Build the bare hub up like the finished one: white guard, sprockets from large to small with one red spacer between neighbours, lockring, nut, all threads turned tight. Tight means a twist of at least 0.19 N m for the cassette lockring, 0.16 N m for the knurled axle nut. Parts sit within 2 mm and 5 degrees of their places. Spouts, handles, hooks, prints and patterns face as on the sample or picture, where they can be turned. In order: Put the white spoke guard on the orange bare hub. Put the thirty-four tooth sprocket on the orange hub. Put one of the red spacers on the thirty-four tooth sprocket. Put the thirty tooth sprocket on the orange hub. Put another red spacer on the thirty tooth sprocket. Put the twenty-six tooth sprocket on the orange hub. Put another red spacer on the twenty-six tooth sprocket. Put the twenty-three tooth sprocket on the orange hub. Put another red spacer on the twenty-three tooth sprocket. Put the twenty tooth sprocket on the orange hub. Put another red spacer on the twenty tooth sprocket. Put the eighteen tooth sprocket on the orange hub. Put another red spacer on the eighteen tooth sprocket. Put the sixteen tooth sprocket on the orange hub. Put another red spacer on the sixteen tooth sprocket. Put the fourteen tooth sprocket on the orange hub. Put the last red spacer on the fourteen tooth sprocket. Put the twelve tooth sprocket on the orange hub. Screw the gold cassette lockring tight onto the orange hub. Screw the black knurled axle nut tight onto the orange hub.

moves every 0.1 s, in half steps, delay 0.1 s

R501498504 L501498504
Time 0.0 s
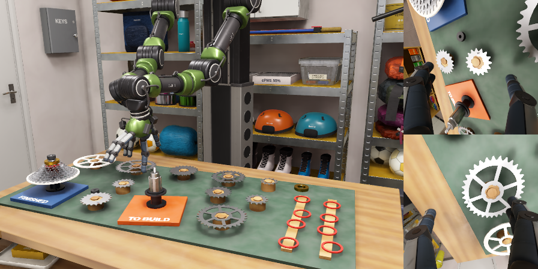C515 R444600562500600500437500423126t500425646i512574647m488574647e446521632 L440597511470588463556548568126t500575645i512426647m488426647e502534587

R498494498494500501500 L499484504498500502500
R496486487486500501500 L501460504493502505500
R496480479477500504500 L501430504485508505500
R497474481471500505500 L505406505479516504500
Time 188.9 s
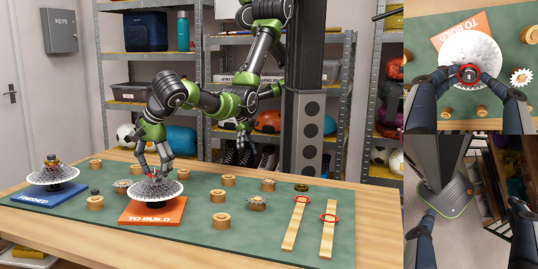C515 R553636673508582444442458430126t500425646i512574647m488574647e618549695 L465592479501600499417501555037t500525645i512472647m488471647e529554537

L502506502
L502506502
L502504502
L502504502t500498499m500503499
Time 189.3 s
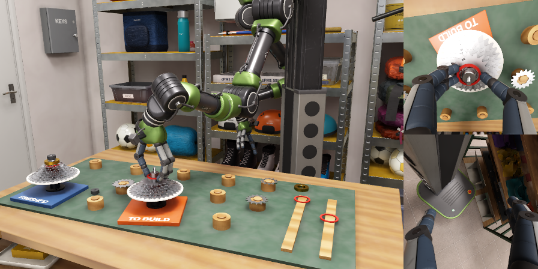C515 R553636673508582444442458430126t500425646i512574647m488574647e618549695 L465594478501600499416501555037t500525645i512472647m488471647e529555537

Lt500499500i500501500m500501500
Lt500501500i500499500m500499500
Lt500502500i500497500m500498500
Lt500503500i500496500m500496500
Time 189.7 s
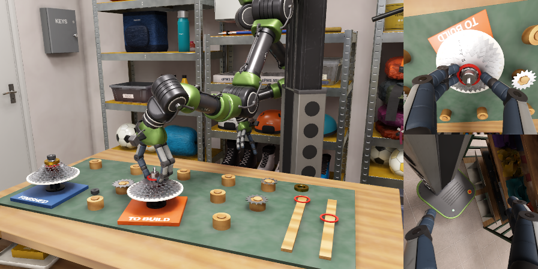C515 R553636673508582444442458430126t500425646i512574647m488574647e618549695 L465594478501600499416501555038t500526645i512471647m488471647e529555537

Lt500504500i500495500m500495500
Lt500509500i500496500m500495500
Lt500510500m500497500
Lt500509500m500499500
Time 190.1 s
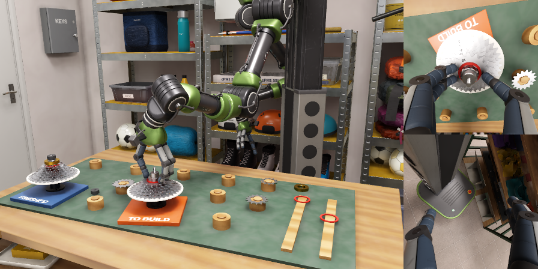C515 R553636673508582444442458430126t500425646i512574647m488574647e618549695 L465594478501600499416501555049t500532645i512466647m488466647e529555537

Lt500504500
Lt500499500
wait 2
L502466502t500508500i500490500m500491500
L497436508t500509500m500490500
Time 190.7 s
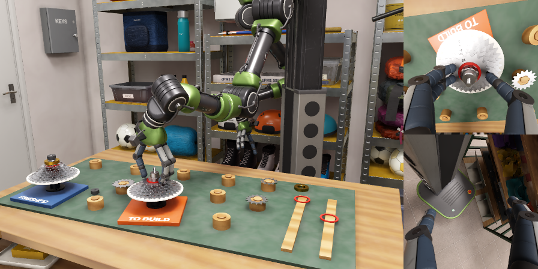C515 R553636673508582444442458430126t500425646i512574647m488574647e618549695 L465594478501600499417501555054t500536645i512466647m488465647e529555537

L477426528500492502500
L453440554500484500500
L433466579500476500500
L420484591500474500500
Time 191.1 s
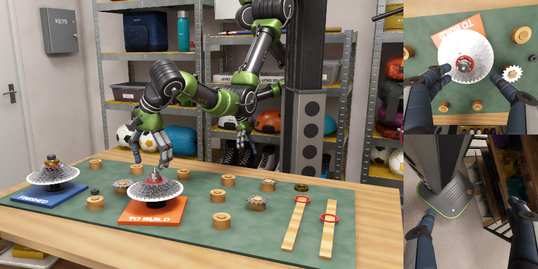C515 R554636673508582444442458430126t500425646i512574647m488574647e618549695 L460583484501600499413501550072t500545645i512456647m488456647e526554540

L415502596500472502500
L415516596500472502500
L425540588500474500500
L435566576500478500500
